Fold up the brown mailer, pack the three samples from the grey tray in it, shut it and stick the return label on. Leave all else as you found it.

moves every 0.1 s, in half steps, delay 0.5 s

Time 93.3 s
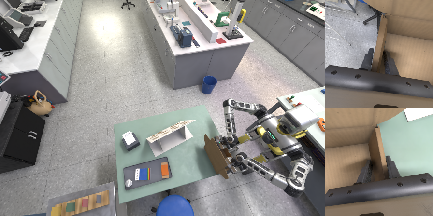C555 R604802358446584509470471591034e637735422 L622805302465588469471521593027e689732271

R498506500502500500500
hold
R498512500498500498500
R498522500492500497508
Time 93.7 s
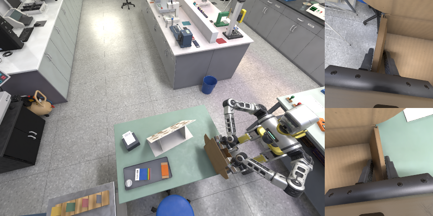C555 R604802359446584510470470591025e637735422 L622805302465588469471521593027e689732271

R498530500492500497500
R498534500496500496500
R496536500
R496538500498500502510
R494536501494498502500
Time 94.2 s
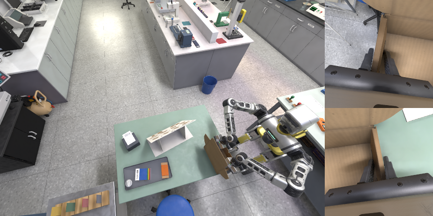C555 R604802359447584507470474592024e637736424 L622805302465588469471521593027e689732271

R494532501488498501500e499510516
R492530503
hold
R490528505497500508493
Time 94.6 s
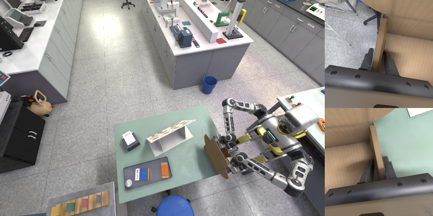C555 R604804359450586506470476592034e637737425 L622805302465588469471521593027e689732271

R491528507 L498524498
hold
hold
hold
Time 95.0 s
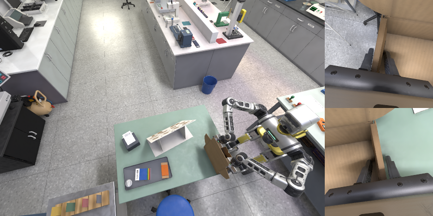C555 R605805358453588502469481593034e637737426 L622805302465588469471521593027e689732271

R490516503499500508497 L498502496503500510497
R492508501 L498482498511502513500
R492504497 L496474502519504516497
L495478506525502514500
L495490506519500508500
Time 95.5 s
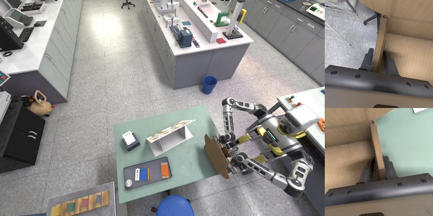C555 R605805358453588502469481593027e637737427 L622805302465588469471521593027e689732271

hold
L498502502
L498502502500500500478
hold
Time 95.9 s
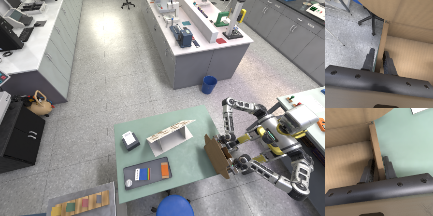C555 R604804359452587503469480593025e637737426 L622801302457588481470506595022e695732265

hold
hold
hold
hold
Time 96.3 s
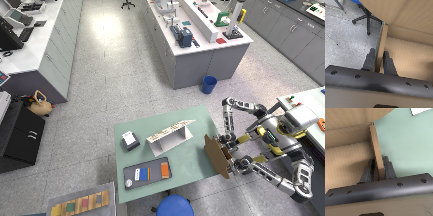C555 R604804358451587502469480593025e637737426 L622800302456588483470503595010e696733263

R500512498498500500510
R504508500498500498500
R514490501
R524464502 L500502500
R530440501498500502500
R534430501
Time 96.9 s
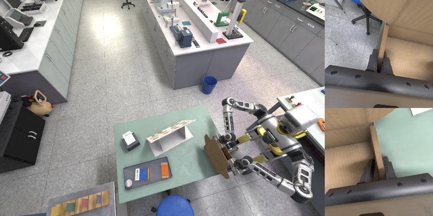C555 R604804358451587502469480593025e637737427 L622800303456588484469502595009e696733263

R536428503
R532428503498500498508
R510436505491500493500
R485444509483502487514e513488537 L500498498
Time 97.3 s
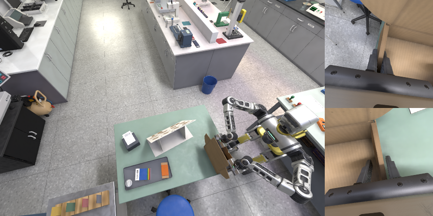C555 R608800359452588502469481593034e638735428 L621800303456588484470502595009e696733263

R469440511481502484500 L500480500
R467432511481502484500 L502456504
R484430521487502489500 L505438518e507464511
R503430534496502496500 L511430533500502500500
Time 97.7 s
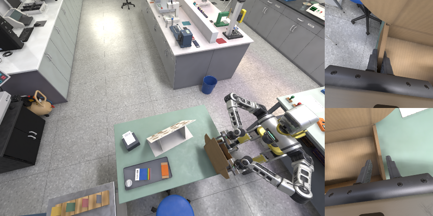C555 R615784359453588500468483593043e641728431 L621800303456588484470502595009e696733263

R518434549500502500500 L518432549
R525438558 L521438558
R526442566500502500500 L521440564502502500500
R526440566 L522440566
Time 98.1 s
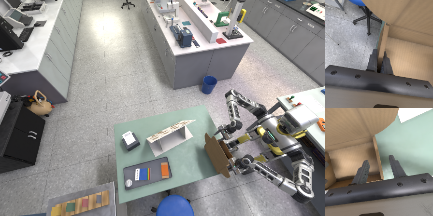C555 R609771362463592488469500595050e643726438 L622794303457588483469503595009e696731264

R528442566502502500500 L522440566500502500500
R527442564502504500500 L521442564500502500500
R523448556 L521448556
R518460547 L516458545502502500500
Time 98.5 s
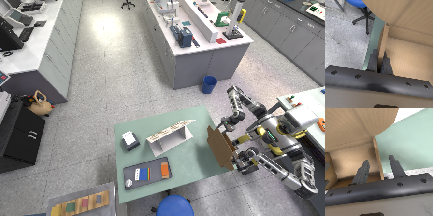C555 R613756373463592488470500595050e648723446 L626780314456588483471503596009e697723268

R510478527e515494517 L508476527
hold
hold
hold
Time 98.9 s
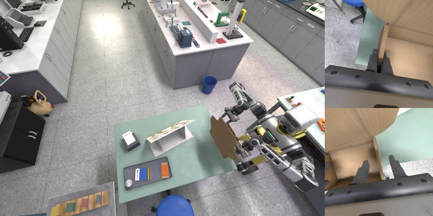C555 R619744387463592489472500596050e654722456 L630767328456589484472503596009e695715276

hold
hold
R502500500
R502498502 L502500500
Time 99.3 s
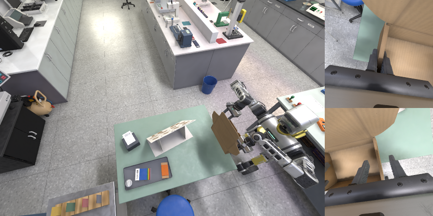C555 R620739392463592489472500596050e657721460 L632763333456589485473503596009e695712280

hold
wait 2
R500496500 L500494500e504490502
R500482500e500482500 L500482500e504476502
R500466500e500464500 L500464500e502464500
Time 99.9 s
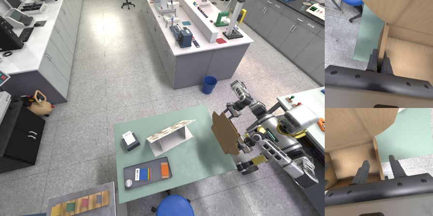C555 R621739392463592489472500596050e657721460 L632763332456589485473503596009e695712280

R500456498e500456500 L500454500e500456500
R500454500e500454498 L500454500e502456500
R500460500e500460500 L500460500e500460500
R500474500e500470502 L500472500e500470498
R500490500
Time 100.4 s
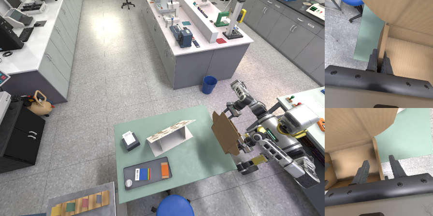C555 R621738392463592489472500596050e657719460 L632762332456589485473503596009e695710280

hold
hold
hold
hold
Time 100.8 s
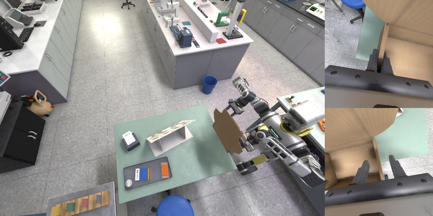C555 R621728392463592489472500596050e657710460 L632752332456589485473503596009e696701281

B500500498
B500500493
B500500488
B500500482
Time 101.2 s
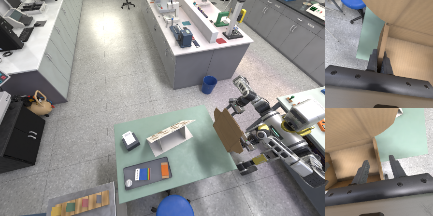C555 R621727392463592489472500596050e658708460 L632751332456589485473503596009e695699280

B501500477
B501500472
B501500467
R500500502 L500500502 B500500462
B501500457
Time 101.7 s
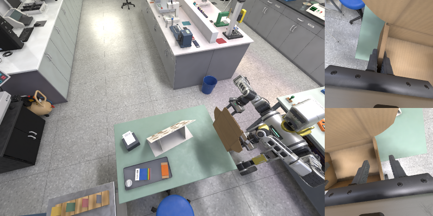C555 R621727394463592490474500596050e659708462 L631751334456589486475503597009e694699281

B501500452
B501500447
B501500443
B501500439
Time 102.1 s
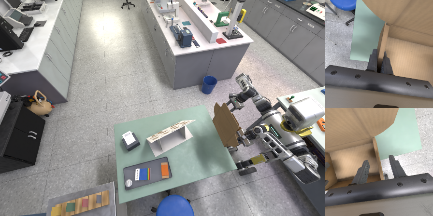C555 R623727403462592493482500598050e667708468 L628751343455589489483503598009e686699285

B501500435
B501500432
R502500502 L500498502 B501500429
R502500502500502500500 L500500502502502502500 B502499425
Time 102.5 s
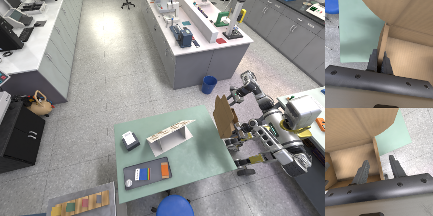C555 R628727419462592498496500600050e681708477 L625751359454589496497503600009e674699293

B502499422
R500500500 B502500420
B501500418
B501500416
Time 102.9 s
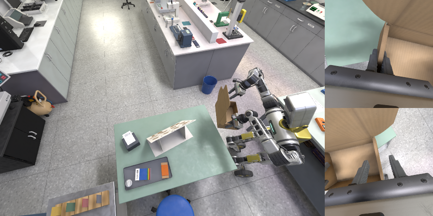C555 R641727442462592507517500598050e708708488 L625751384454589506518503598009e657699311

B501500415
B502500414
L500498500 B502500413
B502500413
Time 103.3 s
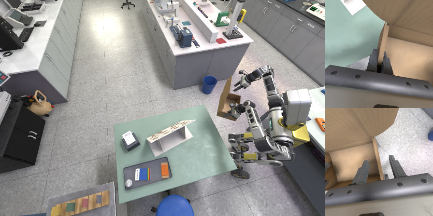C555 R657727461464592514538500593050e728708492 L629751407456588516539503592009e647699327

B501500412
B501500413
B502500413
B502500414
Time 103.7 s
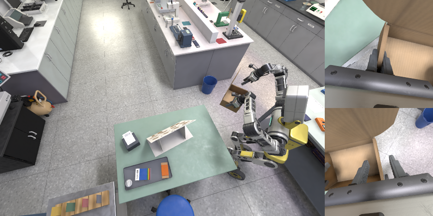C555 R682727478469592523560500580050e759708490 L641751433461588526561503580009e638699351

B502500415
B501500418
B501500420
B501500421
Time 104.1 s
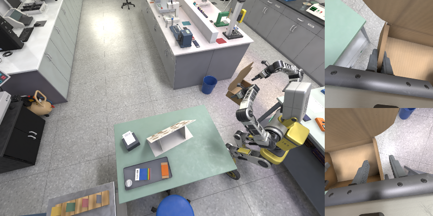C555 R711727489476592530579500562050e788708481 L660751456470588536579503561009e636699378

B502500424
B502500427
B502499430
B501499433
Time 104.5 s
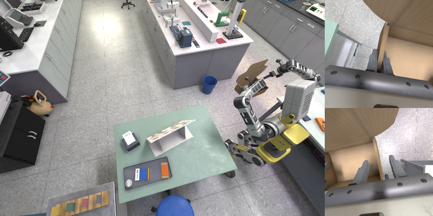C555 R741727492484592535592500540050e814708465 L684751473479588542592503539009e640699403

B501500437
B501500442
R498500500 B501500446
L498500500 B501500450
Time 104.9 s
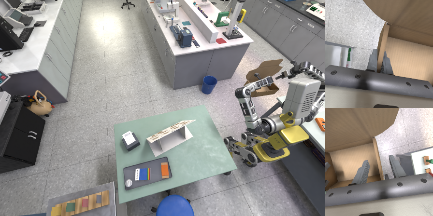C555 R768727489493592538598500518050e832708445 L708751483489588546598503517009e650699425

B501500454
B501500460
B500500465
R498500500 B500500470
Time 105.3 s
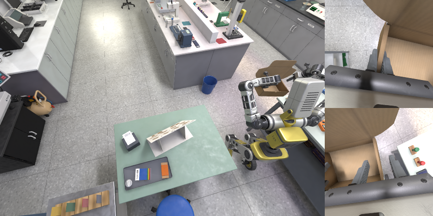C555 R789727481500592539600500499050e845708426 L729751487498588547600503498009e661699440

B500500474
B501500480
R500500502 L500500500500498500500 B501500486
R498500502500498500500 L498498500 B500500491
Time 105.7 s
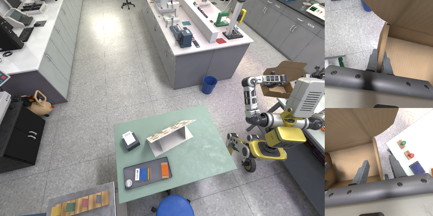C555 R804727473506592538599500485050e851708411 L745751487505588547599503485009e671699451

L498498500
B502500501
B505500505
B509500508
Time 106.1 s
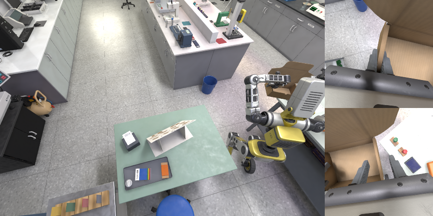C555 R811727467509592538597500478050e853708402 L754751486509588546597503477009e677699456

B513500510
B517500513
B520500517
B524501520
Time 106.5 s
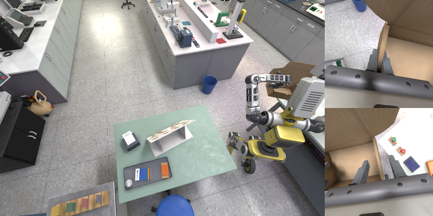C555 R812727467509592538597500477050e854708402 L755751486508588546597503476009e678699457

L498500500 B527501523
B531501526
B534501529
B538501532
